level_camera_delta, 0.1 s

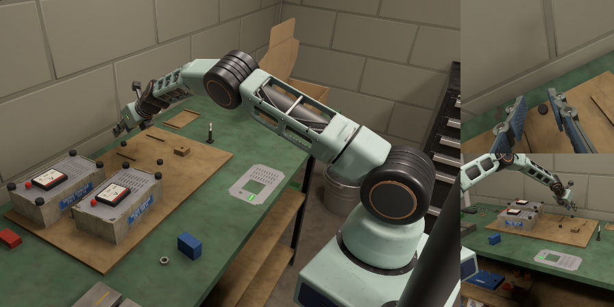R -326 612 1088, -54 69 48, 67 1 74, 38. Base. Camera 691, 3 53 84, 100 -5 0

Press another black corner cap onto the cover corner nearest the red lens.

R498504508501501501500
